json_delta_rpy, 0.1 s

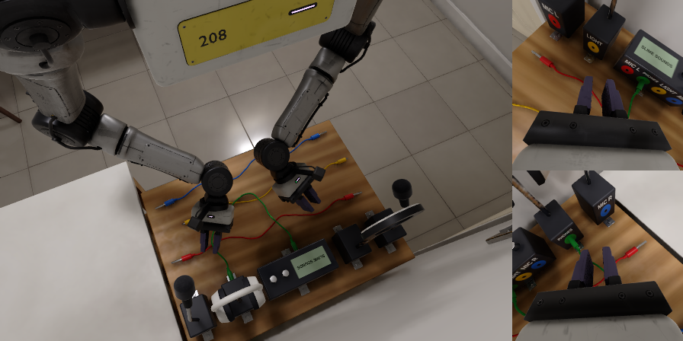R 201 -179 88, 68 -42 -61, -53 -85 -1, 19. L 203 97 88, 72 34 -61, 44 -90 1, 19. Base. Camera 396 -144 910, -37 17 -91, 40 91 0

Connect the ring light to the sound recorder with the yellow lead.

{"right": {"position": {"x": -4.4, "y": -1.3, "z": 0.3}, "rotation": {"roll": 0.3, "pitch": 0.4, "yaw": -3.7}, "grip": 0.33}, "left": {"position": {"x": -2.8, "y": 10.8, "z": 0.1}, "rotation": {"roll": 0.0, "pitch": 0.4, "yaw": 3.9}, "grip": 0.33}}
